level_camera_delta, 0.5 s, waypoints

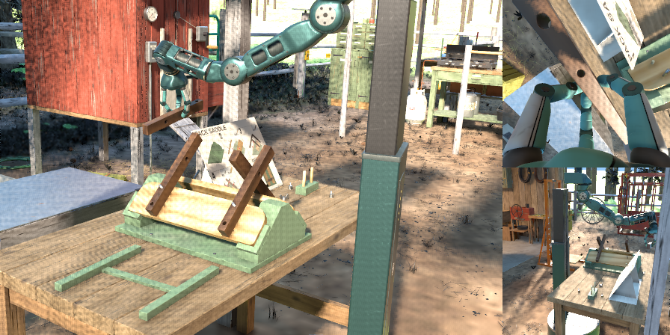R -254 337 2111, 10 98 17, -11 18 -98, 19, tips 0 -12 149, 25 14 154, -11 6 149. Base. Camera 641, 1 25 97, 100 -4 0

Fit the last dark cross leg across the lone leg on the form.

R590510430494515525486t500508496i471483485m513492491 B500500500
